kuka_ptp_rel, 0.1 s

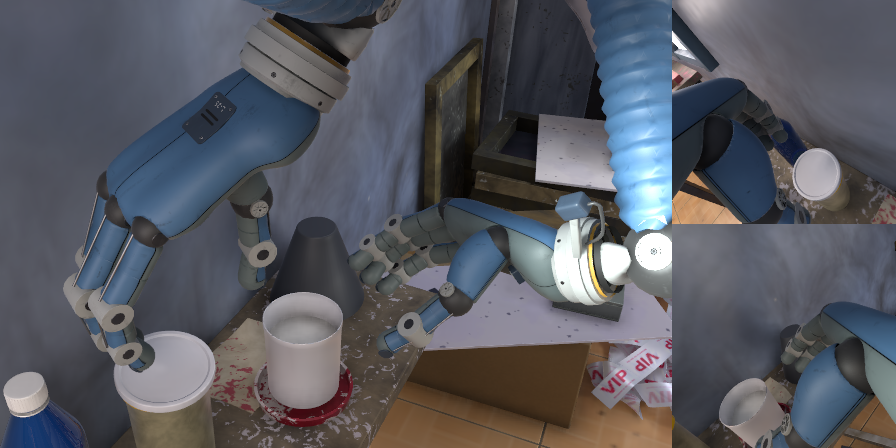R joints 57 30 35 102 -22 94 33, 504 -241 137, 67 46 -57, 58 -82 2, 116, tips 27 4 198, 37 146 200, 7 146 200, -22 146 194. L joints 74 -1 69 81 54 98 -27, 614 -30 254, 7 -4 -100, -50 -87 0, 105, tips 27 -9 198, 37 -140 200, 7 -140 200, -22 -140 194. Torso joints 260. Camera 264 382 662, 37 -76 -54, -90 -44 1

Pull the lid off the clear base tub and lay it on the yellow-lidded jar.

R: PTP_REL {A1 0.13, A2 0.18, A3 -0.13, A4 0.26, A5 -0.09, A6 0.06, A7 0.00}
R: GRIP(117.1)
L: PTP_REL {A1 0.10, A2 0.06, A3 0.04, A4 0.32, A5 0.10, A6 0.16, A7 0.17}
L: GRIP(104.9)
